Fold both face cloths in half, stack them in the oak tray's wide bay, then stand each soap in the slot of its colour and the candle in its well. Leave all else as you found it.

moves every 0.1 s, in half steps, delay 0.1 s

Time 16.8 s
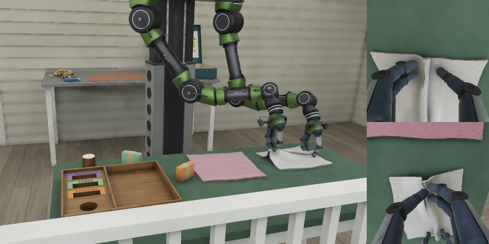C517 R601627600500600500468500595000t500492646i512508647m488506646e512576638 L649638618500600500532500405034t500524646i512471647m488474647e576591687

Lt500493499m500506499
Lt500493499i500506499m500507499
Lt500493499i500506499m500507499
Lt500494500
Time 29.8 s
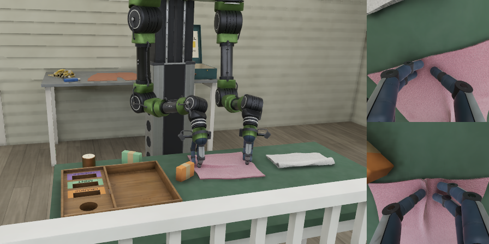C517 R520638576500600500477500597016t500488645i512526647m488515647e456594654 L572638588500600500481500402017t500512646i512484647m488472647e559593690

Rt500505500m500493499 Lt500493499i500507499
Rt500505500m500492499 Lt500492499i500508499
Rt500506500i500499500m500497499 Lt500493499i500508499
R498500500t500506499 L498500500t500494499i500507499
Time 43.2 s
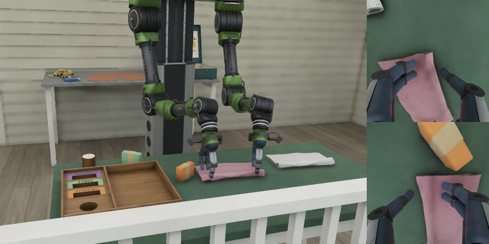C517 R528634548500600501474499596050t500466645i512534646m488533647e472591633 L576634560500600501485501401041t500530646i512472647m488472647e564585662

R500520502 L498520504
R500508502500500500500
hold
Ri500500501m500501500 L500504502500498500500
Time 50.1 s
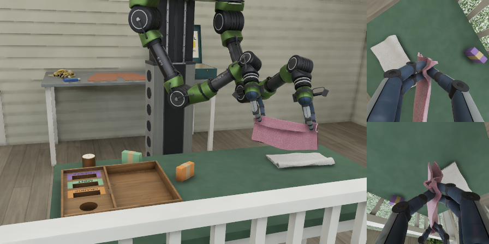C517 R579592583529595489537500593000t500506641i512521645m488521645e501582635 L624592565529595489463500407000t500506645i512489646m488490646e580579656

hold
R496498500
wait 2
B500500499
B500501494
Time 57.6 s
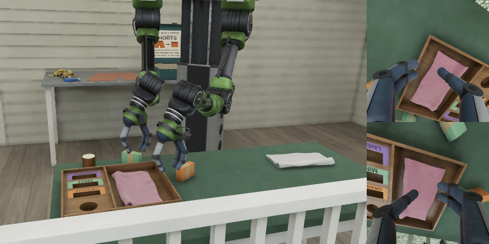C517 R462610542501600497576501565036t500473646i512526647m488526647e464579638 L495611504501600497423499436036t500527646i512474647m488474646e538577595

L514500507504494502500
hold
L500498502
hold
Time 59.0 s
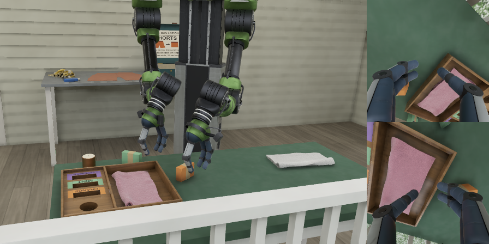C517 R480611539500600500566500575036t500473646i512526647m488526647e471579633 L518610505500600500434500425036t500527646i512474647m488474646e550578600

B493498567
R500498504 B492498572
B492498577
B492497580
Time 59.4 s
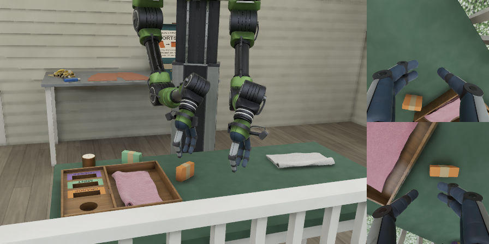C517 R509611538500600500550500586036t500473646i512526647m488526647e482579628 L553611512500600500450500414036t500527646i512474647m488474646e567578611

B492497582
B492498583
B492498583
B492498582
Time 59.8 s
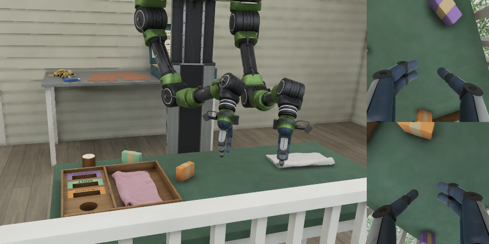C517 R545611544500600500528500596036t500473646i512526647m488526647e497579625 L594611530500600500472500404036t500527646i512474647m488474646e583578629

B493497580
B493498576
B493498571
B493498565
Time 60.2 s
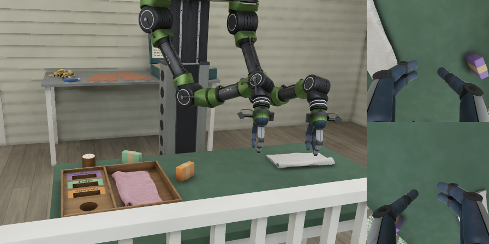C517 R578611558500600500505500600036t500473646i512526647m488526647e512579626 L629611556500600500495500400036t500527646i512474647m488474646e595578650

B494498558
L496498500 B495499551
B496499543
B497499534
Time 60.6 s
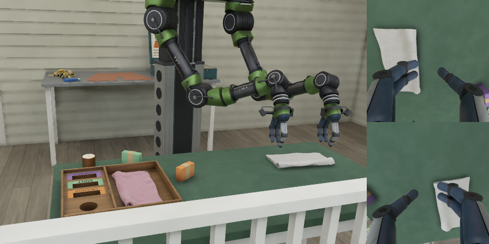C517 R599611574500600500487500599036t500473646i512526647m488526647e523579629 L650610580500600500513500401036t500527646i512474647m488474646e600577667

B498499525
B499500515
hold
hold
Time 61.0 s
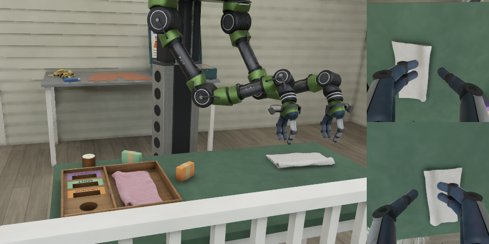C517 R608611582500600500479500598036t500473646i512526647m488526647e527579630 L658611592500600500521500402036t500527646i512474647m488474646e601577674

R498502500 L498500500
R498516500 L496516500
R498536502 L496536502
R500562502 L496562504
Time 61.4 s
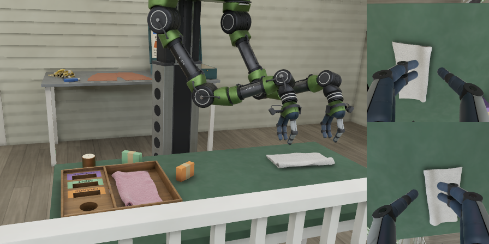C517 R608611581500600500479500598036t500473646i512526647m488526647e527579631 L658611592500600500521500402036t500527646i512474647m488474646e601578674

R502580502500498500500 L498580504500498500500
R502590502 L498588502
R502588502 L498588502
R502572500 L496572502
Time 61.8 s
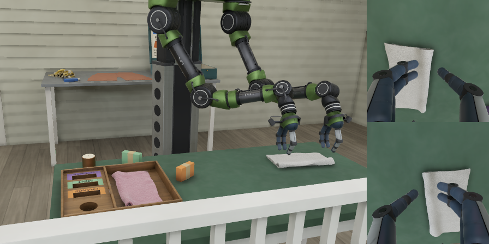C517 R609624582499600500479500598036t500473646i512526647m488526647e526580631 L658624592500600500522500402036t500527646i512474647m488474646e600579676

R500554500500500498500 L496554502
R498540500 L498540502
R498532502 L498530500
R498520502 L498520500
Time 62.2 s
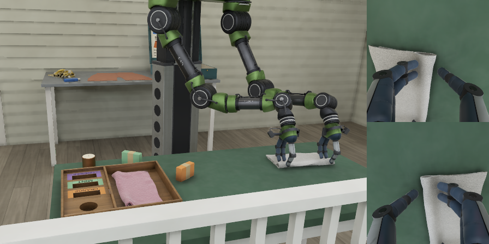C517 R609635582500600500478500598036t500473646i512526647m488526647e525580631 L658635593500600500522500402036t500527646i512474647m488474646e599580677

R498508500
hold
hold
R498502502t500504500i500497500m500497500 L498502502t500496500i500503501m500503501
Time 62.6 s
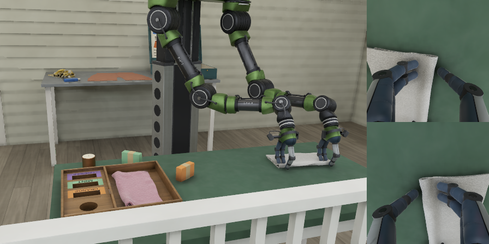C517 R609638582500600500478500598035t500473646i512525646m488525646e525580631 L658638593500600500522500402036t500527646i512474646m488474646e599580677

R496502506t500505500i500496500m500496500 L496502506t500495500i500504501m500504501
R496502508t500505500 L496502508t500495500i500504500
R496502508t500505500i500496500m500496500 L497502510t500495500i500505500m500505500
R496502508t500505500i500496501m500496501 L496502508t500495500i500505500m500506500
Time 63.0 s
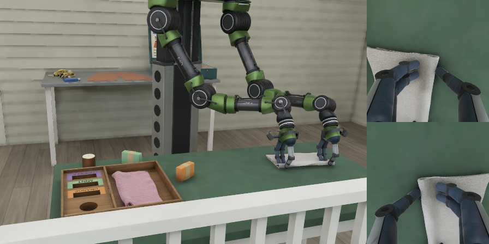C517 R609638583500600500478500598027t500478646i512522646m488522646e525580632 L658638593500600500522500402028t500522646i512477647m488477647e599580677

R496502508t500505500i500496501m500496501 L496502508t500495500i500505500
R497502510t500505500i500496501m500496501 L496502508t500495500i500505500m500505500
R497504510t500505500i500495500m500495500 L497502510t500495500i500505500m500506500
R497504510t500505500i500495500m500495500 L497502510t500495500i500505500
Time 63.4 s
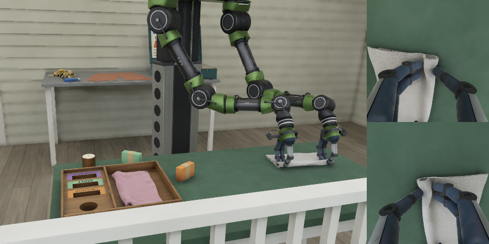C517 R609638584500600500478500598017t500483646i512517647m488517647e524581632 L657638595500600500522500402017t500517646i512482646m488482647e599581678

R497504510t500506500i500495500m500495500 L497502510t500495500i500505500m500505500
R497504510t500506499i500496500m500495500 L496502508t500494500i500505500m500505500
R497504510t500502499i500495500m500495500 L496502508t500494500i500504500m500505500
R496504508i500495500m500495500 Lt500494499i500504500m500505500
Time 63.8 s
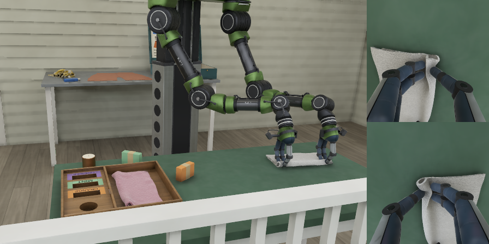C517 R609637585500600500478500598009t500487646i512513646m488513647e524581633 L657638596500600500522500402007t500512646i512487646m488487647e598581680

R496504506i500495500m500494500 Lt500493499i500505500m500506500
R496498502i500496500m500495500 L498498504t500498499m500506500
R498494500i500495500m500494500 L498494502t500498499i500505500m500507499
R498484500t500501500i500495500m500494500 L498484502i500506500m500508499
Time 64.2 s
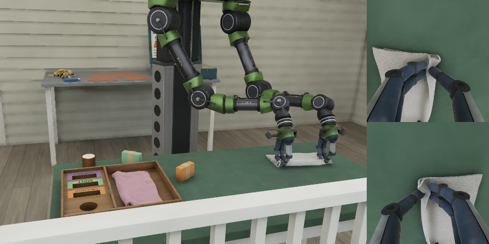C517 R608637586500600500478500598006t500486646i512509647m488509647e524581633 L657637596500600500522500402003t500510647i512490647m488490648e598582680

R498470500i500494500m500493499 L498470502i500506500m500508499
R498458500i500494500m500492499 L498458502i500507499m500507499
R496452502i500498499m500496498 L498452502i500505499m500504499
R496456502t500513495i500491496m500490495 L496456502t500487494i500510495m500510495
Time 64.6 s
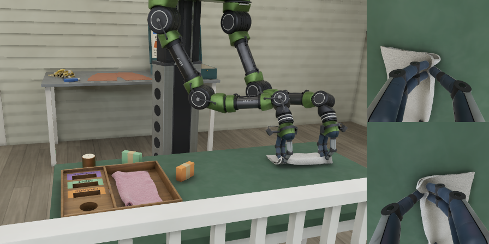C517 R609632586500600500478500598003t500484647i512505648m488504648e523582633 L657632597500600500522500402000t500512647i512494648m488495648e597582680

R498466500t500523489i500484491m500483491 L498466500t500477488i500516491m500517490
R498482500t500529484i500479488m500478488 L498480500t500470483i500522488m500523487
hold
Lt500472484i500520489
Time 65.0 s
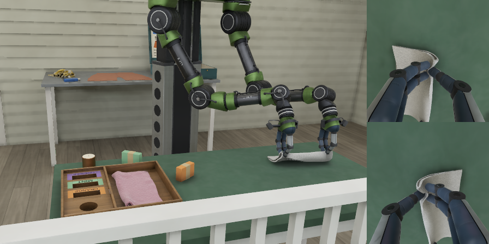C517 R609627586500600500478500598000t500487645i512503646m488502646e524581633 L657627597500600500522500402000t500509646i512496647m488496647e598582680

Lt500473484
hold
hold
R498498500
hold
R500496500 L498498502
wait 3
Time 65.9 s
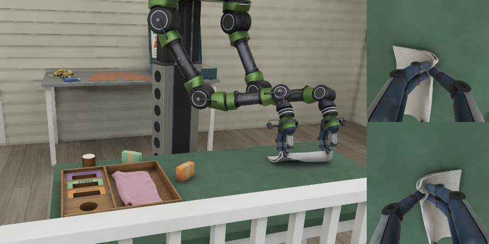C517 R609627586500600500478500598000t500487645i512503646m488502646e524581633 L657627597500600500522500402000t500509646i512496647m488496647e598582680

R496480504 L498480504
R494458508 L496458508
R495426516 L495424516
R493402522 L493400522
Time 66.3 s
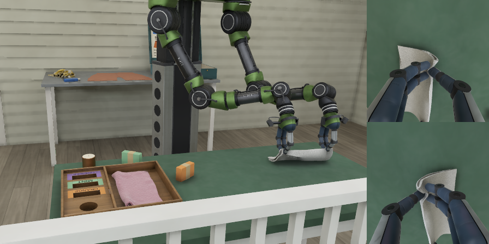C517 R608623587500600500478500598000t500487645i512503646m488502646e524581633 L657623598500600500522500402000t500509646i512496647m488496647e598582680

R493380528 L491380524
R492374530500502500500 L491372520502502498500
R492384534500510492500 L492382508502510492500
R494404536501522484500 L494402494501522484500
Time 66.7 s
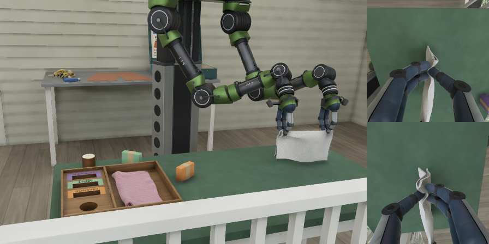C517 R608603591501600499479501598000t500487645i512503646m488502646e527580634 L656603601501600500521499402000t500509646i512496647m488496647e599581680

R494438538501534476500 L493436480501534476500
R494464536500542470500 L494462468500544468500
R494484534500546468500 L496484462502546468500
R498494532500544468500 L496494460500542468500m500521488
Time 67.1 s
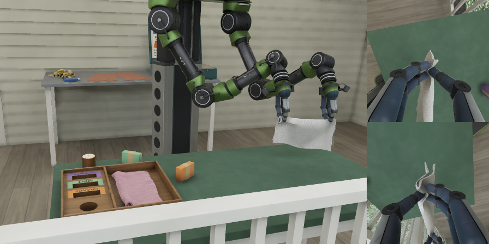C517 R607592598516599498500502600000t500487645i512503646m488502646e527580636 L656592598516599498500498400000t500509646i512496647m488496647e600579676

R497498524501534476500 L498498466501534476500
R499500518501524482500 L497498476499524482500
R499500510501514490500 L499498486499514490500
hold
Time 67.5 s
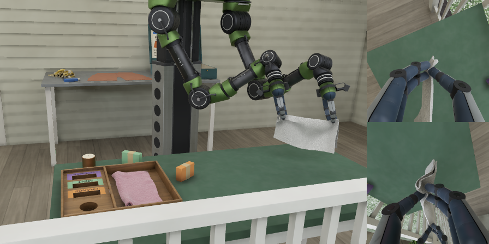C517 R608592602529595493520501598000t500487645i512503646m488502646e523583640 L656592592529596494480500402000t500509646i512496647m488496647e598579674

hold
L498498502
hold
hold
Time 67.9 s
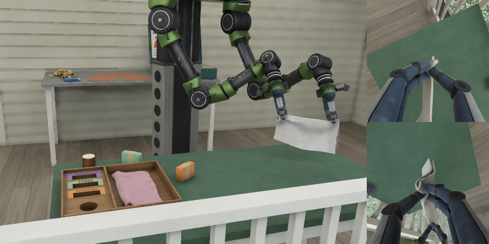C517 R608592602530595493521500598000t500487645i512503646m488502646e522583640 L656592591530595493479500402000t500509646i512496647m488496647e598579674

B500500498
B501500491
R496498500 B502501481
B503501471
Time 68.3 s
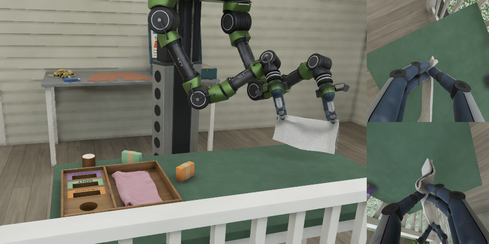C517 R606592600530595493523500597000t500487645i512503646m488502646e522583640 L654592589530595493477500403000t500509646i512496647m488496647e598579673

Ri500481490 B504501462
R496498500 B505501453
B506501445
B506501437
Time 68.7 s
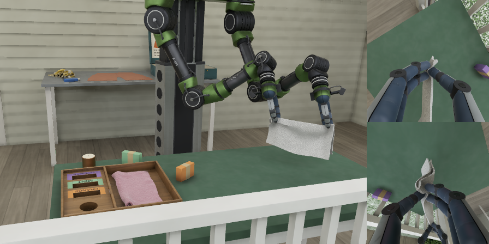C517 R595592588529595489535500594000t500487645i512502646m488502646e517583638 L642592571529595489466500406000t500509646i512496647m488497647e596579663

B507501431
B508501426
B508501423
B508502419
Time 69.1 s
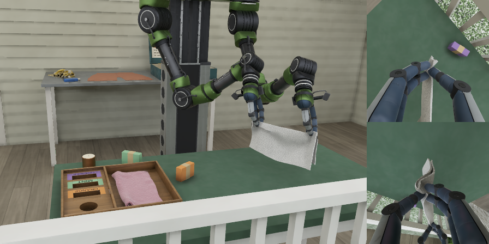C517 R573592571526595484553500585000t500487645i512502646m488502646e507583636 L615592545526595484447500415000t500509645i512496646m488497646e589579645

B508502417
B509502417
B509501418
B508501419
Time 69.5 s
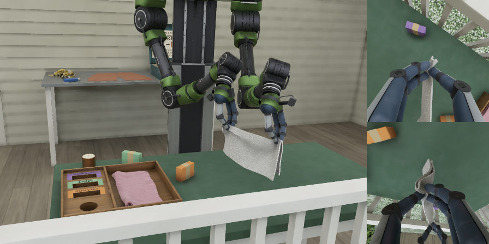C517 R542592557521595478572500569000t500487645i512502646m488502646e494583636 L577592522521595478428500431000t500509645i512496646m488497646e576579625

B508501422
B507502427
Rm500480489 B507502433
B506501439
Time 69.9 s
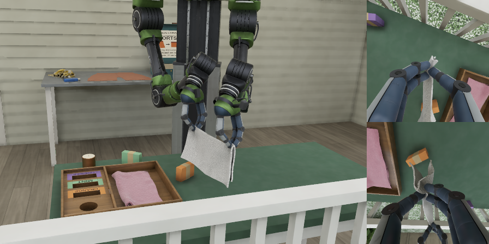C517 R512592552516595474586500551000t500487645i512501646m488502646e483583639 L538592509516595474414500448000t500509645i512496646m488497646e560579610

B506501446
B505501453
B504501462
B503500472
